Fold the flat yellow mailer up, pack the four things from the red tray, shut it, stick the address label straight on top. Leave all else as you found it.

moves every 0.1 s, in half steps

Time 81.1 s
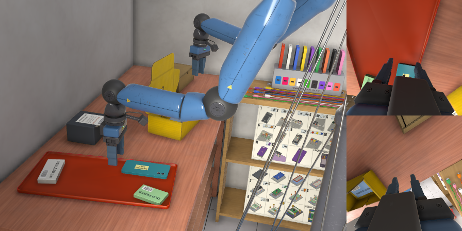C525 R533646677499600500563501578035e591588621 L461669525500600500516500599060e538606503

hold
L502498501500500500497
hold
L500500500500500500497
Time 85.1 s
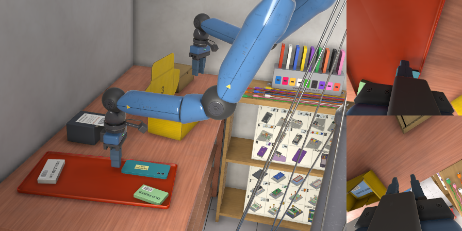C525 R533646677499600500563501578035e591588621 L461676525501600500517500599000e537606504

L504520500
L510508498
L515502492
L515500487
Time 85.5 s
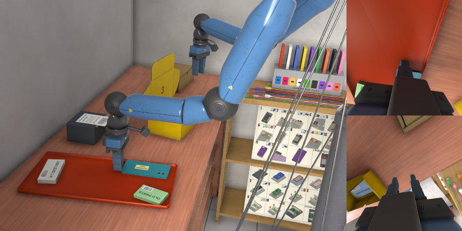C525 R533646677499600500563501578035e591588621 L463679524500600500517500599000e538607503

L512500484
L510500480
L508500479
L508500479
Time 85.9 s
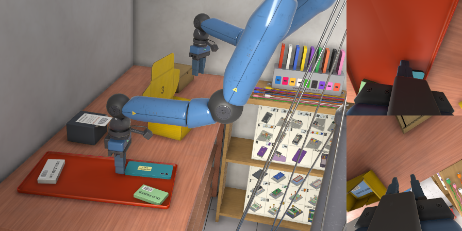C525 R533646677499600500563501578035e591588621 L465679520500600500517500599000e541608501

L511500478
L510498480
L502496487
L495492496
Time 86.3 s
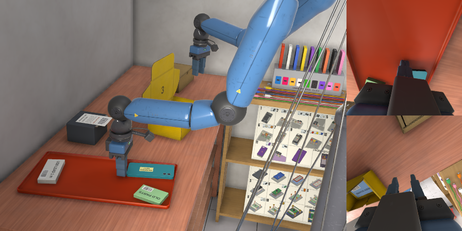C525 R533646677499600500563501578035e591588621 L466678517500600500517500599000e544608500

L496478500
L504466502500498500540
L526472506500492500540
L546484511500486500540
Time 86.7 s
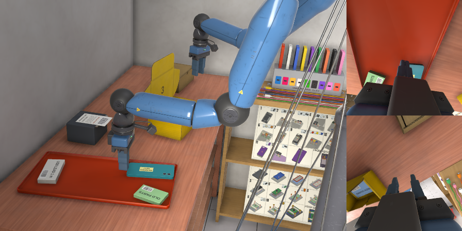C525 R533646677499600500563500578035e591588621 L469673518500600500513500599000e546609500

L557492515500484500540
L559494516500482500540
L556496514500482500540
L546498511500486500540
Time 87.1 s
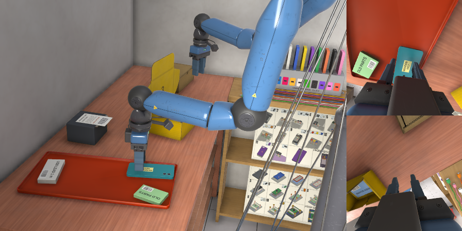C525 R533646677499600500563501578035e591588621 L482671521500600500500500600054e557611498

L528500507500492500539
hold
hold
hold
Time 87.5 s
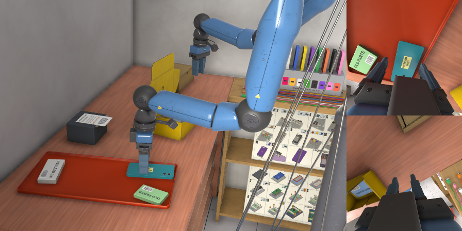C525 R533646677499600500563501578035e591588621 L484671522500600500498500600086e560611497

hold
hold
L490502506500506500497
L479506512500512500496
L482508509
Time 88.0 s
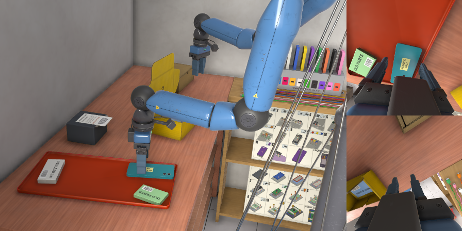C525 R533646677499600500563501578035e591588621 L483672523500600500501500600086e558611498

L493514505500504500500
L499524502
L500530500
L501522498
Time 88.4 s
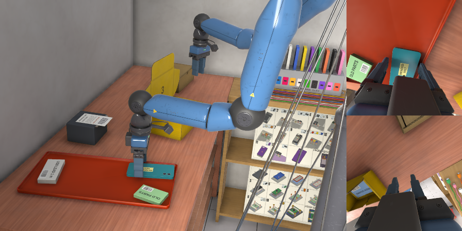C525 R533646677499600500563501578035e591588621 L481677524500600500504500600082e556611498

L501512498500500500497
hold
hold
hold
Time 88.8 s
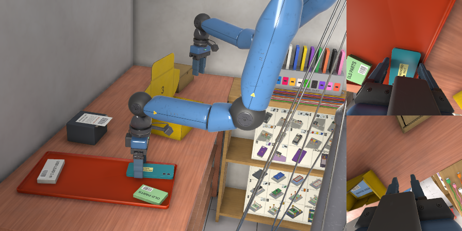C525 R534646677499600500563501578035e591588621 L481677524500600502504498600079e556611498

L502512496496500500497
hold
L502510496496500500497
hold
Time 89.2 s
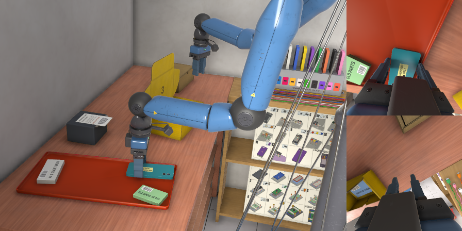C525 R534646677499600500563501578035e591588621 L481677524500600502504498600073e556611498

L502512496496500498497
hold
L503506495
L504482497
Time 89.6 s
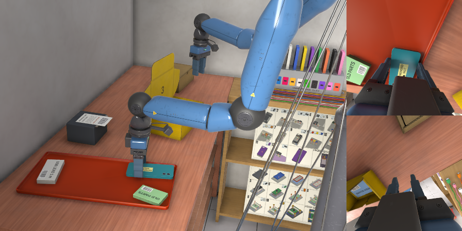C525 R534646677499600500563501578035e591588621 L481677524500600502504498600072e556611498

L505452504496498500500
L508424529497488501500
L520414554497476501500
L529426581498462499500
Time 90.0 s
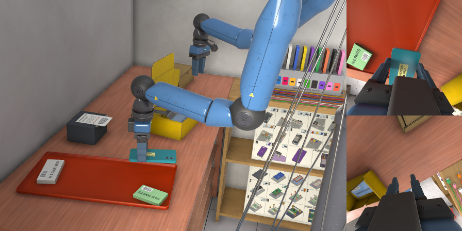C525 R533646677499600500563500578035e591588621 L483663530500600500495500600072e557611499

L537446603501448498500
L539456612501436498500
L539462615500430500500
L540474618500428500500
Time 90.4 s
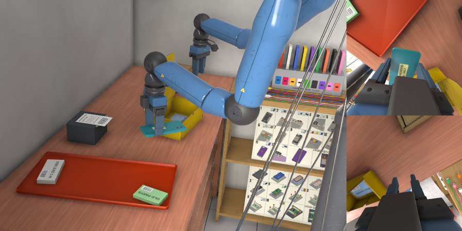C525 R533646677499600500563500578035e591588621 L491653554500600500451500587072e553610506

L542486619501428498500
L542498619503434499500
L541508620503440499500
L543512621501454498500
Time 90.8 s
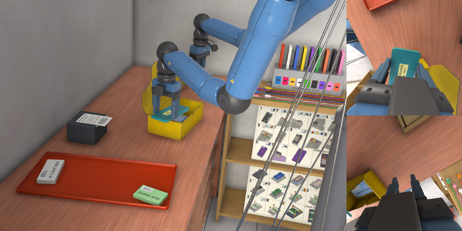C525 R533646677499600500563500578035e591588621 L500652580500600500415500553072e549607518

L541512616501470498500
L535510602502484501500
L528508580
L517504548
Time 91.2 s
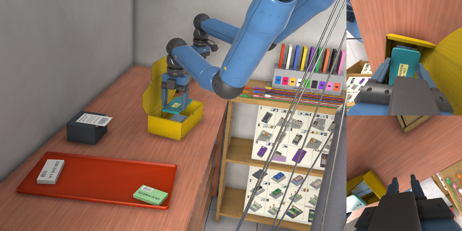C525 R533646677499600500563501578035e591588621 L508655602500600499408500540072e546601532

L508500520
L502500505
L500500500
hold
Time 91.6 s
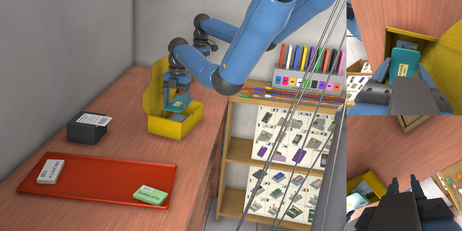C525 R533646677499600500563501578035e591588621 L508655604500600500408500540072e546600534

hold
L496520503501500498500
L494542504
L495556502
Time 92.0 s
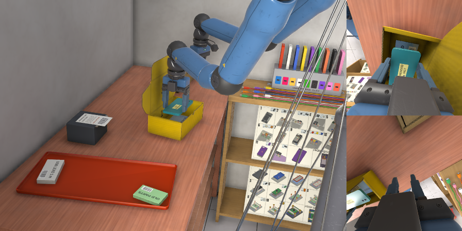C525 R533646677499600500563501578035e591588621 L508660605501600500408501540072e545600534

L497564501
L500562500
L500554500
L500538500
